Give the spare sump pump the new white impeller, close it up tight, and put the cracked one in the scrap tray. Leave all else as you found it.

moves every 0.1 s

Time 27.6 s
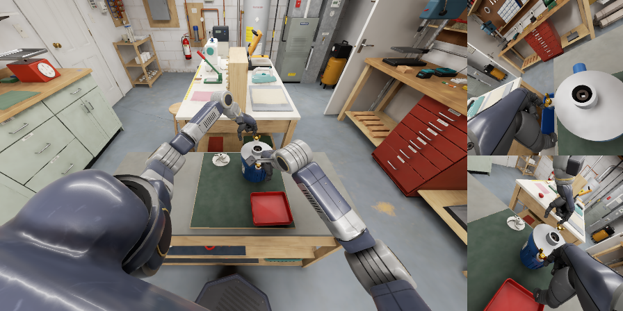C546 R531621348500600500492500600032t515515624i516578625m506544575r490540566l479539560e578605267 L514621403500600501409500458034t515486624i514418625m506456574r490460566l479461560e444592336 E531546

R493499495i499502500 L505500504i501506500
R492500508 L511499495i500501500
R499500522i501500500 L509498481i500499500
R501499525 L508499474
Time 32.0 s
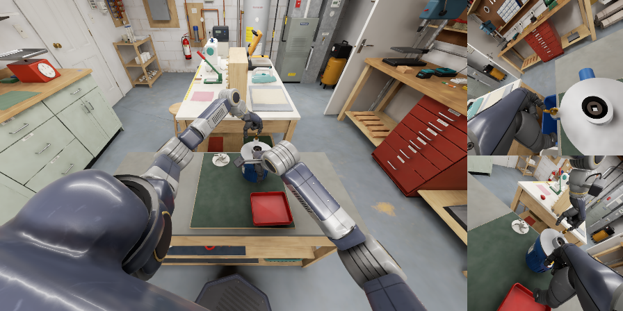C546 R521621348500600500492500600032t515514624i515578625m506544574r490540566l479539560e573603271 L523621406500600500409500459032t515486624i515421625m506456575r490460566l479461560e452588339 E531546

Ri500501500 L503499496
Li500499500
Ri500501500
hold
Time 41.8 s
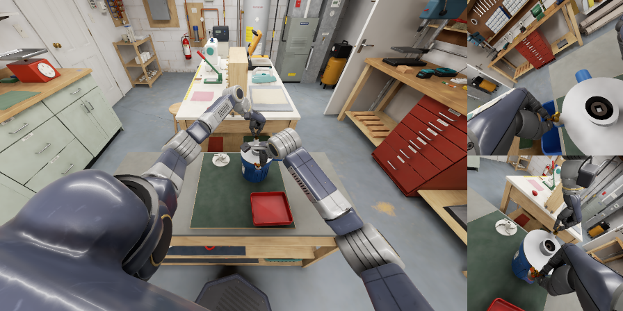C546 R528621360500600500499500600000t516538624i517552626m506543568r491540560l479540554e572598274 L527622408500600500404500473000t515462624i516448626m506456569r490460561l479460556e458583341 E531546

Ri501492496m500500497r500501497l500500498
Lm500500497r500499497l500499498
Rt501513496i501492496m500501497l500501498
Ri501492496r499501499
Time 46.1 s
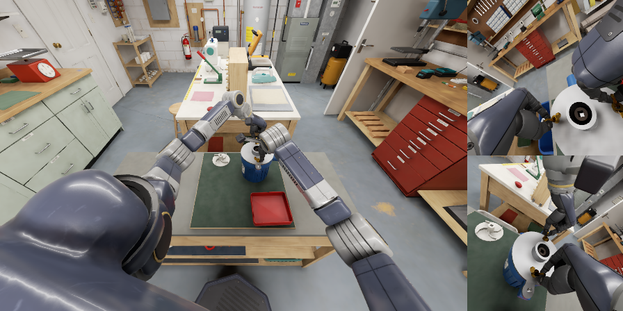C546 R529622368500600500518500598000t515540624i517555626m506545562r490543556l478542551e567595279 L527622400500600500404500471000t515462625i517447626m506455563r490457556l478458551e453589338 E531546

R500498498t500498500i499502500 Lt500502500i499498500
Rt500497500i499503500 Lt500503500i499497500
Rt500496500i499504500 Lt500504500i499496500
Rt500492500i499507500m500499505r500498503l501498502 Lt500508500i499490500m500502503r500502503l501502502
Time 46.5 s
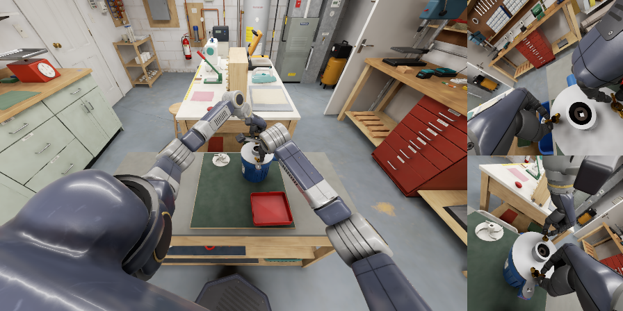C546 R529622368500600500518500598000t515537624i516558626m506545562r490543556l478542551e567595279 L527622400500600500404500471000t515465625i516444626m506455563r490457556l478458551e453589338 E531546

Rm500499504r500497504l500499503 Lt500505500m500503505r500501503l500501503
Rm500499507r500499505l501498505 Lm500500506r500502506l501502506
Rm500500503r500499503l500499504 Lm500500504r500500504l501501504
Rm500498505 L500498498r500500503l500500502
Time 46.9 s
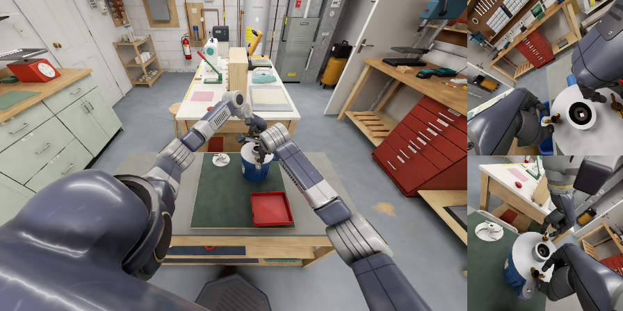C546 R529622368500600500518500598009t515530624i515564626m506544569r490541561l479540556e567595279 L527622400500600500404500471009t515470625i515435626m506457569r490459562l478461556e453589338 E531546

R501496499m500499504r500500502l500500502e502495503 L500495498m500500502r500500502l500500502
R501493499r500500502 L500491498t500503500i500498500m500500502r500500502
R500487500m500500502r500500502l500500502 L496486499t500510500i500490500m500500502r500500502
R499482503500498500500t500496500i500504500m500501502r500500502 L489482501m500500502r500500502l501500501
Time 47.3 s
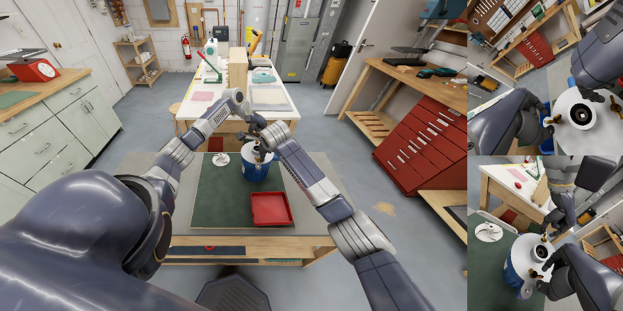C546 R529618368500600500518500598008t515530624i515564626m506543573r490540563l478540558e567592280 L526619400500600500404500471014t515474625i515432626m506457571r490459564l478461558e452588339 E531546

R498480511500495500500t500487500i500512500r500500502 L477481504m500500502l501500501
R496482518500493500500t500480500i500520500r500500502l501500501 L466484506m500500502r500501501e483490501
R495490523500492500500t500479500i500521500 L461488508m500499502r500501501l500500501
R495499525500491500500 L461491508
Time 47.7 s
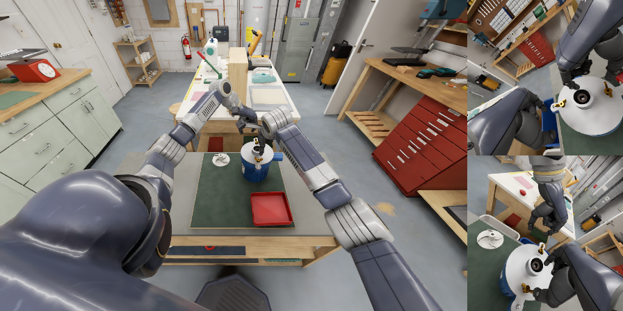C546 R528612376500600500509500600037t515512624i515583626m506544574r490540566l479539559e563585284 L513612404500600500404500471024t515480625i515425626m506457573r490459566l479461559e445585339 E531546

R497505520500493500500 L470495505
R499506512501496500500t500497500 L481497503
R500504504501498501500 L491498500
hold
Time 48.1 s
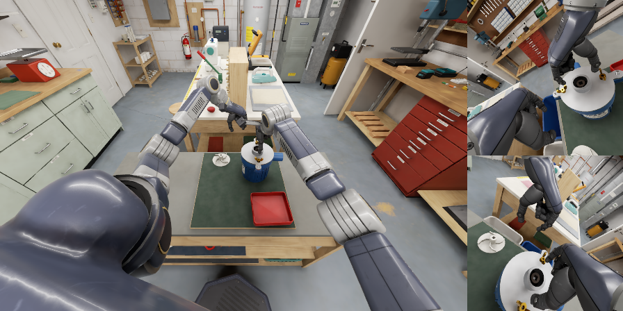C546 R527614382500600499501501600047t515504624i515589626m506544574r490540566l479539559e559581286 L504611406500600500404500471025t515480625i515425626m506456574r490460566l478461560e442585338 E531546

hold
hold
hold
R500500499500494499500t500505500i500496500
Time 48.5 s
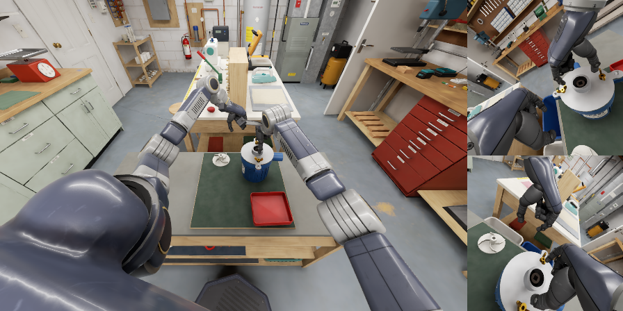C546 R526614382500600500500500600047t515504624i515589626m506544574r490540566l479539559e559581286 L504611406500600500404500471025t515480625i515425626m506456574r490460566l478461560e441585338 E531546

R500502499500488500500
R501503498501482500500
R501504498501477500500t500502500i500498500
R501505498500475500500t500507500i500494500m500500498r500500498l500500499
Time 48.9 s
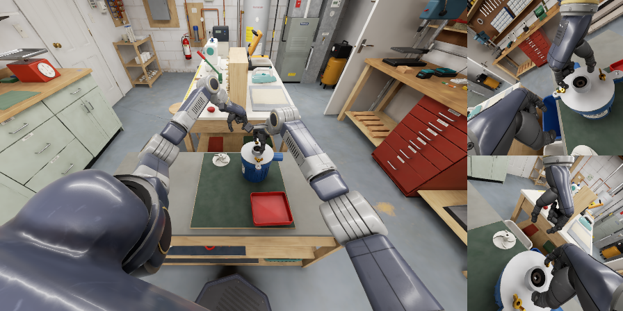C546 R527616383500600500471500596040t515509624i515585626m506544574r490540566l479539559e560582286 L504611406500600500404500471025t515480625i515425626m506456574r490460566l478461560e441585338 E531546

R501505499500476501500t500501500i500499500m499500500r499500500l500499500
R500509498500483501500t500507500i500494500m500500499r500500499l500500499
R500512498501491500500t500497500i500502500m500500501r500500501l500500501
R500511498
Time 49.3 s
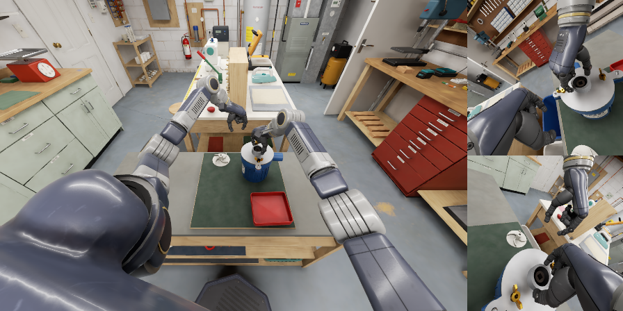C546 R527621383500600500451500587035t515512625i515582626m506544574r490540565l479539559e559580286 L504611406500600500404500471025t515480625i515425626m506456574r490460566l478461560e441585338 E531546

R500508498500499500500t500503500i500496500
R500504497t500504500i500496500
Rt500505500i500496500
Rt500499500i500494500
Rt500500499i500498500
Rt500505499i500494499m500500499r500500499l500500499
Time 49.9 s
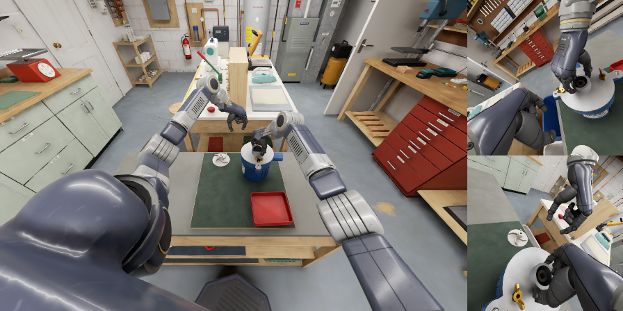C546 R526623383500600500451500587033t515513624i515577626m506544574r490540566l479539560e558581286 L504611406500600500404500471025t515480625i515425626m506456574r490460566l478461560e441585338 E531546

Rt501512499i501491498m500500497r500500497l500500497
Rt501515499i501488498l501500497
Rm500500497r500500497
Rt501514498i501487498m500500497r500500497l501501498
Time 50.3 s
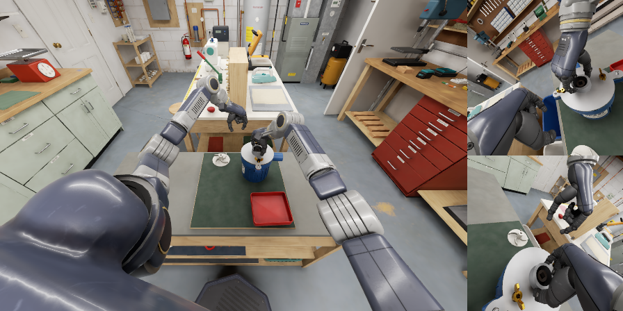C546 R527623383500600500451500587030t515515624i515577625m506544571r490540563l479539557e558581286 L504611406500600500404500471025t515480625i515425626m506456574r490460566l478461560e441585338 E531546

Ri501486498m500500497l501500498
Rm500500497r500500497l500500498
Rm500500497l500500498
Rm500500497r500501497l500500498
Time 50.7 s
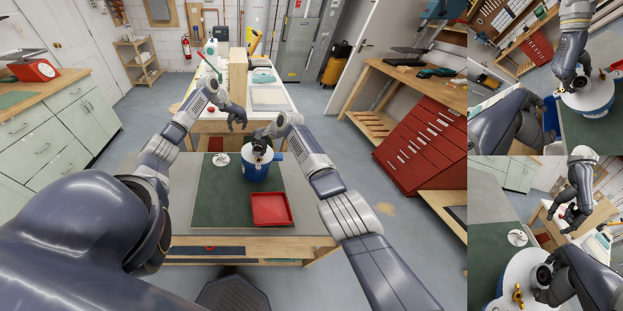C546 R527623383500600500450500587030t515515624i515576625m506544567r490540560l479540554e558581286 L504611406500600500404500471025t515480625i515425626m506456574r490460566l478461560e441585338 E531546

hold
Rm500500497r500501498l500501498
R500498497
hold
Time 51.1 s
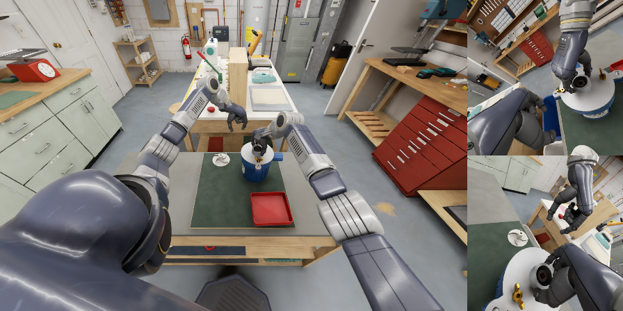C546 R526623383500600500451500587030t515515624i515577625m506544563r490541557l478541552e558581286 L504611406500600500404500471025t515480625i515425626m506456574r490460566l478461560e441585338 E531546

Rm500501499r499501499l500501499
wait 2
R500496498r500501499
R500494498
R500489498
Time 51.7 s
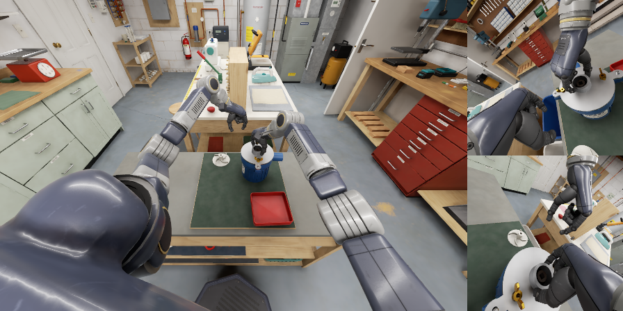C546 R526622383500600499451500587030t515515624i515577625m506545563r490543556l478542551e558581286 L504611406500600500404500471025t515480625i515425626m506456574r490460566l478461560e441585338 E531546

R501485497
R501483497
R500483498
R500485498
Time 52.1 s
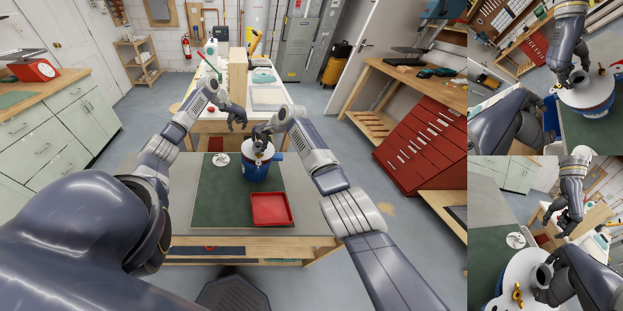C546 R526616383500600500451500587030t515515624i515577626m506545563r490543556l478542551e559579286 L504611406500600500404500471025t515480625i515425626m506456574r490460566l478461560e441585338 E531546

R501489497 L501499497
R508490495500502500500 L505500494500499500500
R516489493500504500500 L510500489500498500500
R527492491500506500500 L518501480500497500500
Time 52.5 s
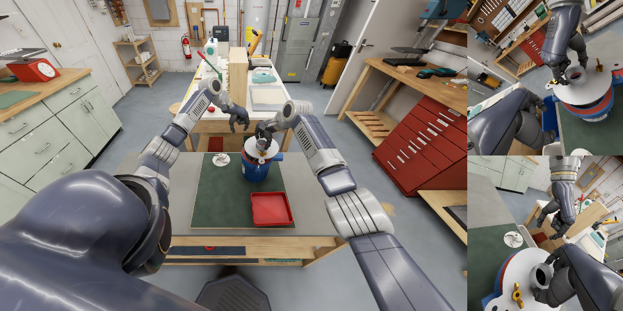C546 R531612381500600500454500589030t515515624i515577625m506545563r490543556l478542551e562579286 L507611403500600500405500469025t515480625i515425626m506456574r490460566l478461560e441586337 E531546

R534495488500507500500e526509492 L525502473500496500500e499511495
R539498487500508500500 L528503470500496500500
R540498487500508500500 L529503469500495500500
R540498487500509500500 L529504469500495500500
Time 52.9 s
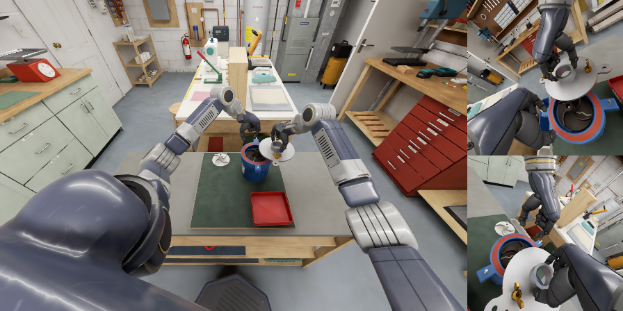C546 R548611377500600500465500594030t515515624i515577625m506545563r490543556l478542551e573584281 L519613390500600500407500462025t515480625i515425626m506456574r490460566l478461560e441591335 E531546

R540498487500509500500 L526503471500496500500
R539498487500508500500 L520502478500497500500
R539499487500508500500 L513501485500498500500
R540498488500509500500 L506500492
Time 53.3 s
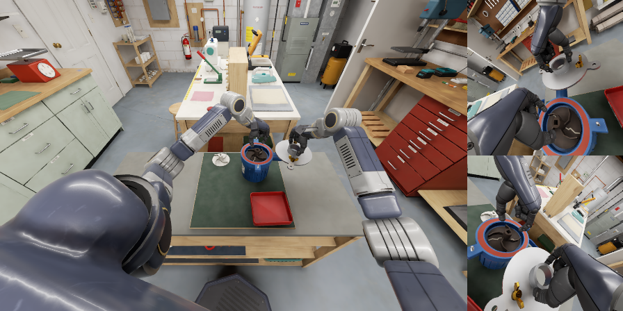C546 R565611372499600500478500598030t515515624i515577625m506545563r490543556l478542551e582588276 L526614382500600500409500458025t515480625i515425626m506456574r490460566l478461560e443595334 E531546

R540499488500509500500
R538499488500508500500e517501489
R535498488500507500500
R527498490500506500500
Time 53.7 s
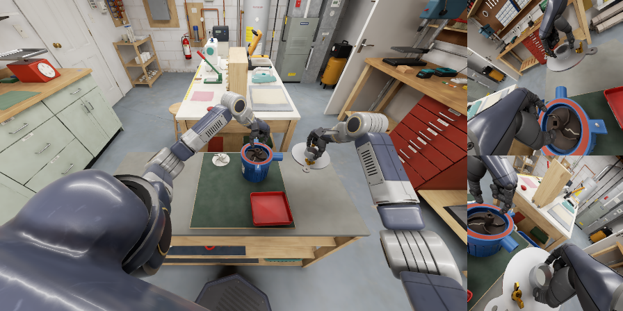C546 R581612367499600500490500599030t515515624i515577625m506545563r490543556l478542551e589590270 L526614382500600500409500459025t515480625i515425626m506456574r490460566l478461560e443595334 E531546

R517498493500504500500
R507498497
hold
hold
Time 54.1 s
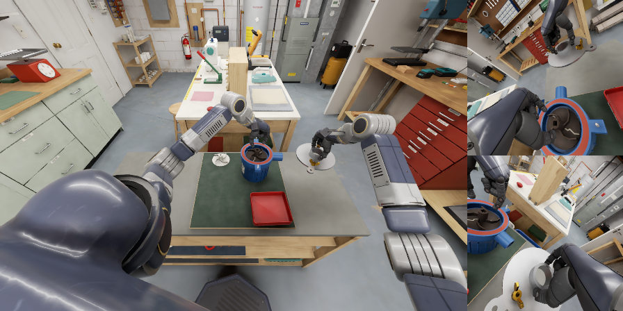C546 R584612367499600500492500600030t515515624i515577625m506545563r490543556l478542551e590591269 L526614382500600500409500459025t515480625i515425626m506456574r490460566l478461560e443595334 E531546

Rt499513498
hold
hold
L500505498
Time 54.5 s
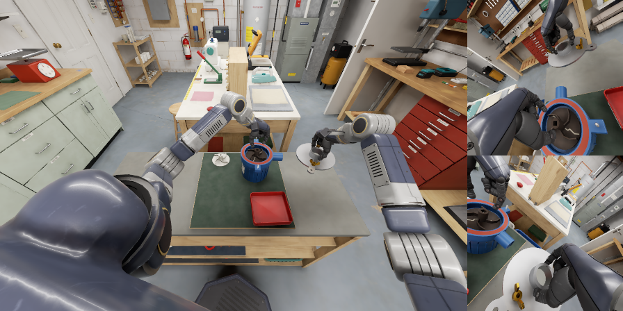C546 R584612367500600500492500600030t514515624i515577625m506545563r490543556l478542551e590591269 L526614382500600500409500459025t515480625i515425626m506456574r490460566l478461560e443595334 E531546

R500498498 L500513499e499504498
L500519499e498506496
R500498498 L499520499
L499516498
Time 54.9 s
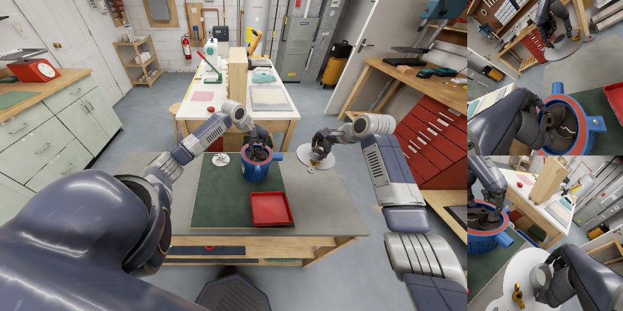C546 R584612366500600500492500600030t514515624i515577625m506545563r490543556l478542551e590591269 L526623383500600500409500459025t515480625i515425626m506456574r490460566l478461560e442598332 E531546

L500511498
L501505498
hold
hold
Lt501495500i500506500
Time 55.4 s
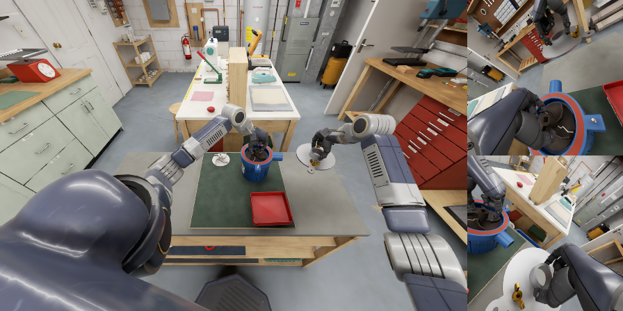C546 R584612366500600500492500600030t514515624i515577625m506545563r490543556l478542551e590591269 L526625382500600500409500459025t515480625i515425626m506456574r490460566l478461560e442600331 E531546

Lt501494500i500507500
Lt500494500i500508500
Lt500495500i500508499
Rt502513499 Lt499495500i500508500
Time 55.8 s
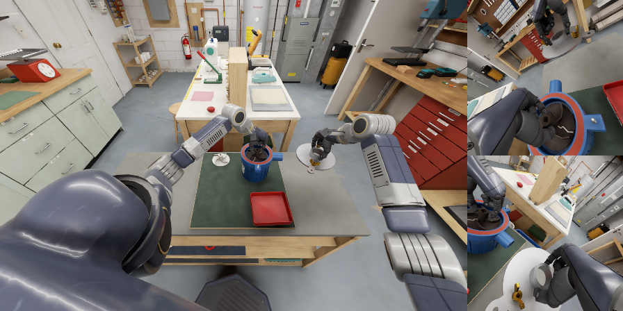C546 R584612366500600500492500600030t514515624i515577625m506545563r490543556l478542551e590591269 L526625382500600500409500459014t515474625i515434626m506456574r490460566l478461560e442600331 E531546

Lt500495500i501507500
Lt500499499i500503499
Lt501484495i502517494m500500499r500500499l501500499
Rt500514498 Lt503470488i505530486m500500497r500500497l501500497
